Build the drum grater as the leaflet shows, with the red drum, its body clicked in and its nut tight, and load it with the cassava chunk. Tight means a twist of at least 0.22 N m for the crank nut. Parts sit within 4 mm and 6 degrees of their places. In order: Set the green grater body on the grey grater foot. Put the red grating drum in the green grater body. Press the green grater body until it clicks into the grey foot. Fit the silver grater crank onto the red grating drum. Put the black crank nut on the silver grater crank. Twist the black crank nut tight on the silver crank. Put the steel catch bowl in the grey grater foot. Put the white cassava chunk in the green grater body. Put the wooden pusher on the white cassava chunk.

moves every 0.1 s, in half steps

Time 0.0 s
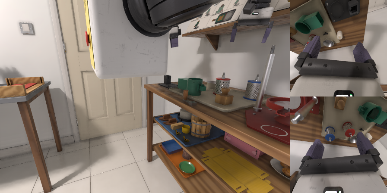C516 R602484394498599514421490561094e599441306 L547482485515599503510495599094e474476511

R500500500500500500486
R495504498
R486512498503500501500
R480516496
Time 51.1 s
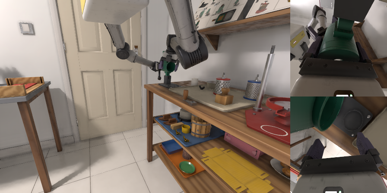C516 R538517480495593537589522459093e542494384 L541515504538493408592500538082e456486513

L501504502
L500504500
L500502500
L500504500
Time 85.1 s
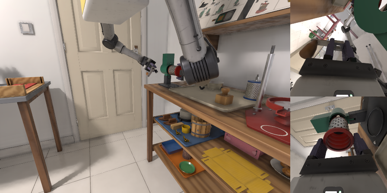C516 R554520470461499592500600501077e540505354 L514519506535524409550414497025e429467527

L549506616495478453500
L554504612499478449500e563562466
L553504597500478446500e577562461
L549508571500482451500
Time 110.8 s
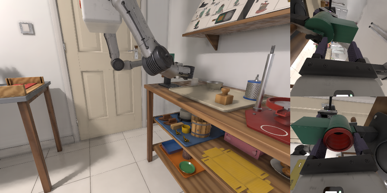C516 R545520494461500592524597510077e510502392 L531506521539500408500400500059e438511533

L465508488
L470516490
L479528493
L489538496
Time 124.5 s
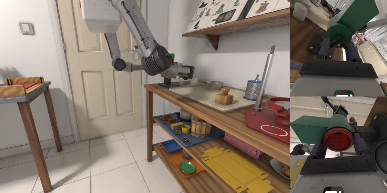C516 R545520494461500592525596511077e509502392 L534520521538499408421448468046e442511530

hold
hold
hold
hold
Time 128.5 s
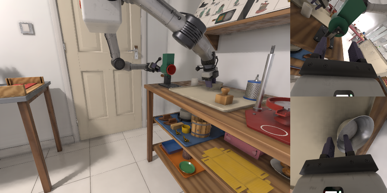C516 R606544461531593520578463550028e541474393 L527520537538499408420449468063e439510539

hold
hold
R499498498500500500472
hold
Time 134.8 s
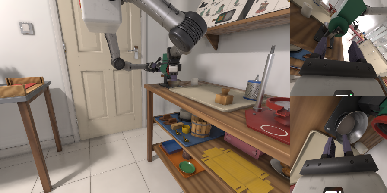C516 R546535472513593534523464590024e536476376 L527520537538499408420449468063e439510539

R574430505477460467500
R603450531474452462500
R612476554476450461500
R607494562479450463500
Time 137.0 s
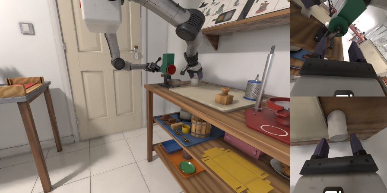C516 R594536494542587527446500584062e547465411 L527520537538499408420449468063e439510539

hold
R499502498499500498460
R500502500499500498460
R500500500500500500460
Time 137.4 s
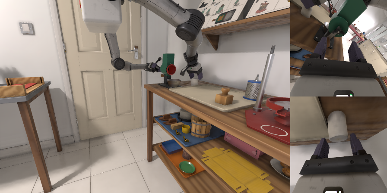C516 R593536494543586527446500584060e547465411 L527520537538499408420449468063e439510539

hold
R502500499500500500460
R500500500500500500460
R500500500500500500490
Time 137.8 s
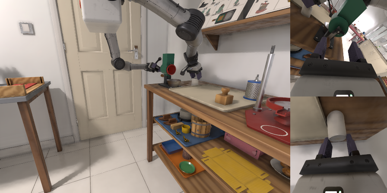C516 R594536494542586527446500584042e547465411 L527520537538499408420449468063e439510539

R500502500500500500490
R500500500500500500490
R500490500500500500490
R499478498
R502464499
R502456499
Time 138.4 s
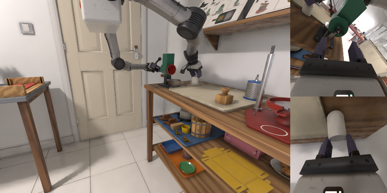C516 R593532494543586527446500584042e548463409 L527520537538499408420449468063e439510539

R501462502
R499476503
R500490500
R502496499
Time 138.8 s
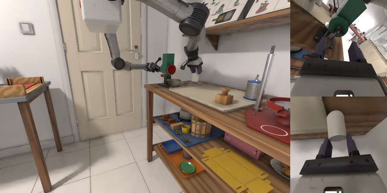C516 R593526494542586527446500584042e550460407 L527520537538499408420449468063e439510539

hold
hold
R486486494500498500500
R470468486500496500500e511480468
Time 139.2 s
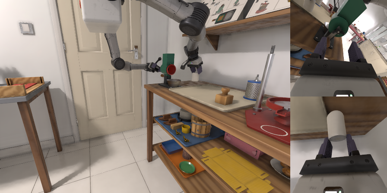C516 R592525493542586527446500584042e550460406 L527520538538499408420449468063e439510539

R453444474500492500500
R436422467500486500500
R426406468500482500500
R425400475501480502500
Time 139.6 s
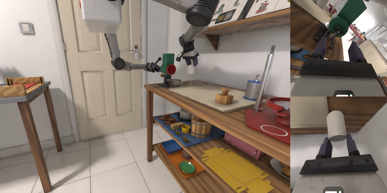C516 R580509487540586532438500579042e553451393 L527520537538499408420449468063e439510539

R432394489501480502500
R436388503500480500500
R439386522500478500500
R440388537501476502500
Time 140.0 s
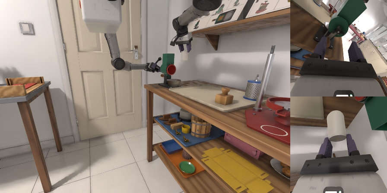C516 R567488486536586537428500570042e556440388 L527520537538499408420449468063e439510539

R440394555501474502500
R439406566500472500500
R431430573502468499500
R425458569502468499500
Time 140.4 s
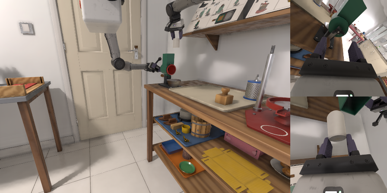C516 R554467498528586544416499554042e559429400 L527520537538499408420449468063e439510539

R437496549502474499500
R456528529501480502500
R479544511501490502500
R494540501
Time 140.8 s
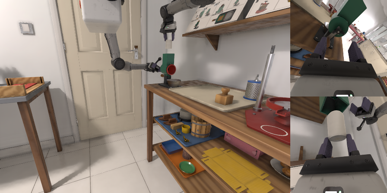C516 R542469507519585549408499538042e558432407 L527520537538499408420449468063e439510539

R500526500
R502510499500500500500
R502502499
hold
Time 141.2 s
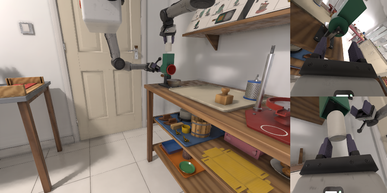C516 R542473507519585549408499538042e558434407 L527520537538499408420449468063e439510539

R500500500
hold
hold
R503510501
R503524501
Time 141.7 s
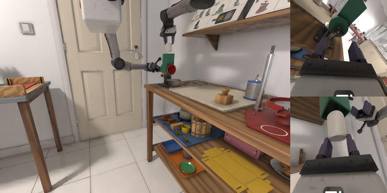C516 R542474507519585549408499538042e558434407 L527520537538499408420449468063e439510539

R503538501
R501544502
R500548500
R500544500
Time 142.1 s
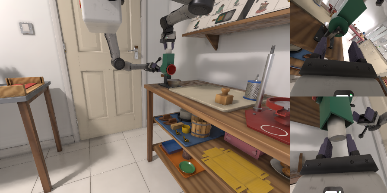C516 R542484508519585549408499538042e557440407 L527520537538499408420449468063e439510539

R499534498
R500520500
R500510500
hold
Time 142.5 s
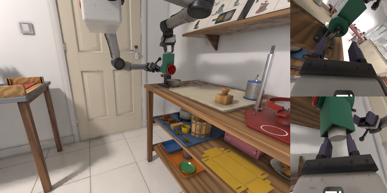C516 R542488508519585549408499538042e556443407 L527520537538499408420449468063e439510539

hold
hold
R502500499500498500515
R502500499500498500510
hold
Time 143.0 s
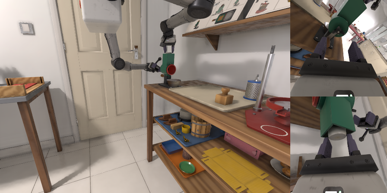C516 R542488508519585549407499537049e556443406 L527520537538499408420449468063e439510539

hold
hold
hold
R500492500500502500500
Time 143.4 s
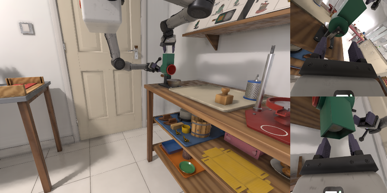C516 R542488507519585549407499537052e556443406 L527520537538499408420449468063e439510539

R500476500
R506468486498506496517
R516470461496514493500
R528484430497520490500
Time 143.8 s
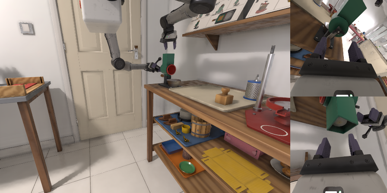C516 R545482502525585546410503544052e557439404 L527520538538499408420449468063e439510539

R537504403498522487500
R541520390497520490500
R542530387499518494500
R542538387499516494500
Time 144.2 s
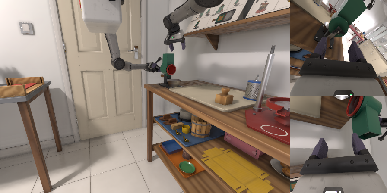C516 R554487478538583541418509557069e555439383 L527520537538499408420449468063e439510539

R541540390499516494500
R539542391500516496500
R540544393501516497500
R540548393500516500500
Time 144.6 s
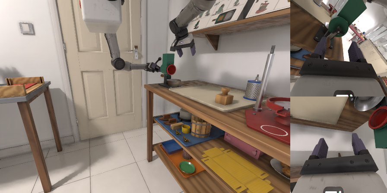C516 R562495457544582537425511565069e546441360 L527520537538499408420449468063e439510539

R540550393501516502500
R538550394503516501500
R538548394503518501500
R538546394502518504500
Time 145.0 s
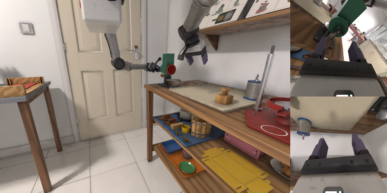C516 R570506434547582532434509574069e535441343 L527520537538499408420449468063e439510539

R540546393503518505500
R542544392502518508500
R541542390502520508500
R537536396502520508500
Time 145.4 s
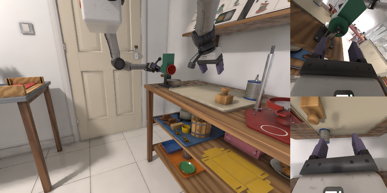C516 R581516407547584526446504584069e526439333 L527520537538499408420449468063e439510539

R533532405503516510500
R529524425502512508500
R521514449502510504500
R511508472501506502500
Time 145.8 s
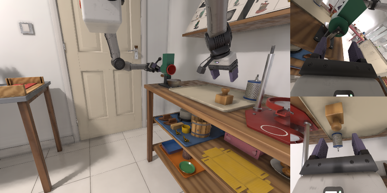C516 R586521393545586524453500588069e522437329 L527520537538499408420449468063e439510539

R503504487
hold
R502500499
hold
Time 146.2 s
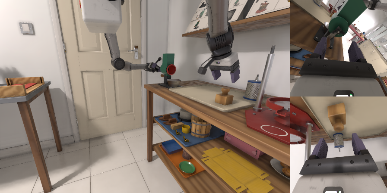C516 R586521392545586524454500589069e521437329 L527520537538499408420449468063e439510539

hold
hold
R497514499
R497532499498502501500
R502554504
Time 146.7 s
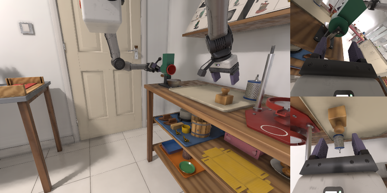C516 R586525392545586523454500589069e522438330 L527520537538499408420449468063e439510539

R508568507
R513566509501500502500
R515552508
R514536506
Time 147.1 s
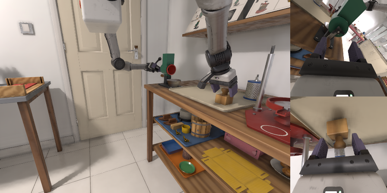C516 R588537393544587523454500589069e527446336 L527520537538499408420449468063e439510539

R512524505
R506512504
hold
hold
R500500500500500500460
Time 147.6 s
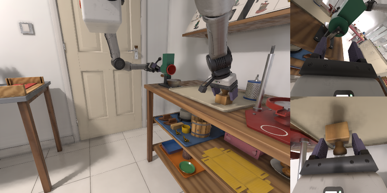C516 R590541394544587523454500589069e528448338 L527520537538499408420449468063e439510539

R500500500500500500460
R500500500500500500460
R500500500500500500460
R500500500500500500460
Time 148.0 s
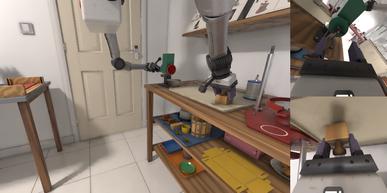C516 R590541394544587523454500589052e528448338 L527520537538499408420449468063e439510539

R500500500500500500490
R500498500500500500490
R500490500500500500490
R500478500
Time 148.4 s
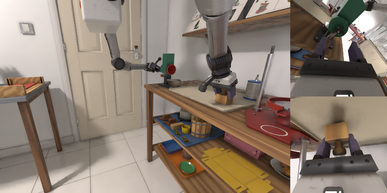C516 R590540394544587523454500589052e528447338 L527520537538499408420449468063e439510539

R502464499
R501456497
R499462498
R500476500
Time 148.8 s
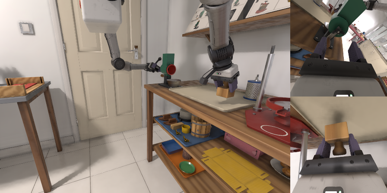C516 R590532394544587523454500589052e527443335 L527520537538499408420449468063e439510539

R501490502
hold
hold
hold
R494490514
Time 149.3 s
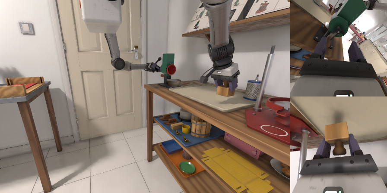C516 R590531394544587523454500589052e527442335 L527520537538499408420449468063e439510539

R484478535497500499500
R473462563
R463450588498502501500e521496519
R459444601498502501500
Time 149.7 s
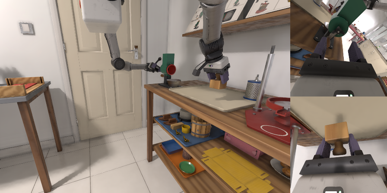C516 R584524407544587521455501589052e529442336 L527520537538499408420449468063e439510539

R458442604496502502500
R455440603
R455440606498502501500
R456440605498502501500
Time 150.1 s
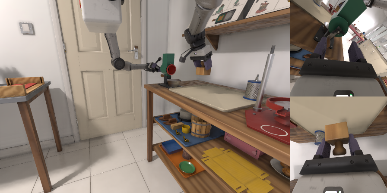C516 R575511429544588519456503590052e537443346 L527520537538499408420449468063e439510539

R456440605496500502500
R456440605
R456440605498502501500e553494592
R455440606498502501500
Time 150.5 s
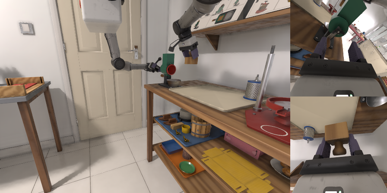C516 R565498452543588517457504590052e548443364 L527520537538499408420449468063e439510539

R455440606
R456442605498502501500
R456442605496502502500
R455442606
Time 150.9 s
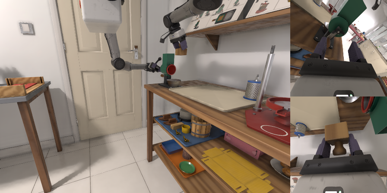C516 R555485475543589514458506591052e556441389 L527520537538499408420449468063e439510539

R455442607498500501500
R455450603498502501500
R457460598498502501500
R467480577497500499500
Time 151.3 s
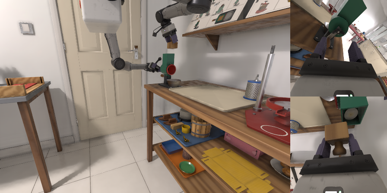C516 R546475495542590513459507591052e557437416 L527520537538499408420449468063e439510539

R478500554497502499500
R488522526
R496534509
R500528500
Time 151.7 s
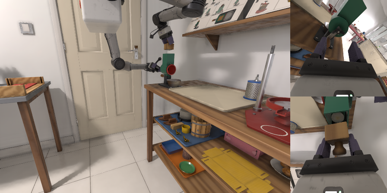C516 R542476505543590511460508591052e554438425 L527520538538499408420449468063e439510539

hold
R502502499
hold
hold
hold
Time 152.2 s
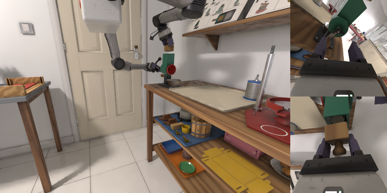C516 R542479505543590511460508591052e554439425 L527520537538499408420449468063e439510539

R499506498499500503500
R501512497499502503500
R501514497498502501500
R500514500
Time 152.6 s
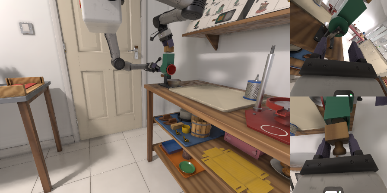C516 R542481504542590510461508592052e554440424 L527520537538499408420449468063e439510539

R501510502
R501506502
R503504505
R502502508502500499500
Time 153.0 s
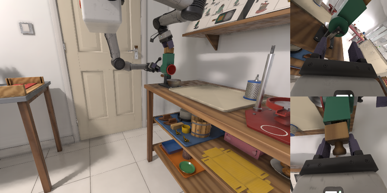C516 R542483505542590510461509591052e554441425 L527520537538499408420449468063e439510539

R502502504507500496500
R498504496513500496500
R499510494515500495500
R499514494513500494500
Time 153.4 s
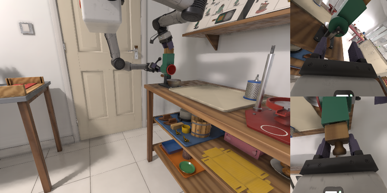C516 R542484505544588517461502592052e554443422 L527520537538499408420449468063e439510539

R498516496507500496500
R499518498
hold
hold
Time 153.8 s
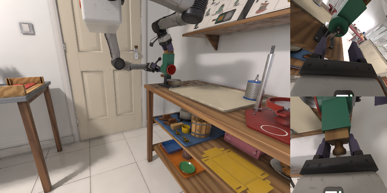C516 R542487504546587519461500592052e554445420 L527520537538499408420449468063e439510539

R500500500
hold
hold
hold
R500500500500500500518
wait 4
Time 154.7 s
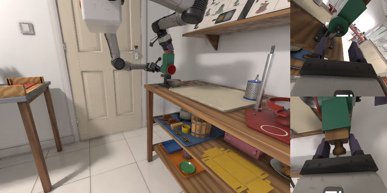C516 R542488504546587519461500592059e554445420 L527520537538499408420449468063e439510539

hold
hold
hold
R496492497
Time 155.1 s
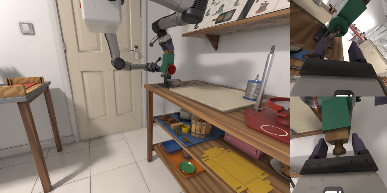C516 R542488504546587519461500592070e554445420 L527520537538499408420449468063e439510539

R488480495
R479462488
R468446480
R460436473
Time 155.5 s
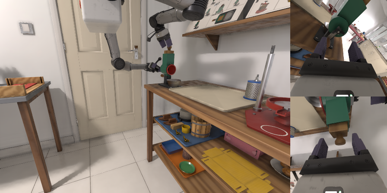C516 R537480501546587520461500592070e555442420 L527520537538499408420449468063e439510539

R453432470e514432502
R452432466500500500500e514400506
R455436464e511394504
R462448470e506418504
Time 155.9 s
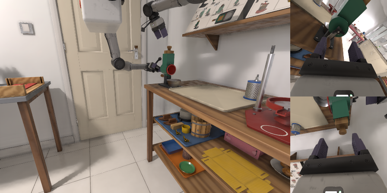C516 R527465494546586520461499592070e557424421 L527520537538499408420449468063e439510539

R470464477e501440502
R482480487e499454503 Le501502497
R492490493e498468501
Re498482501
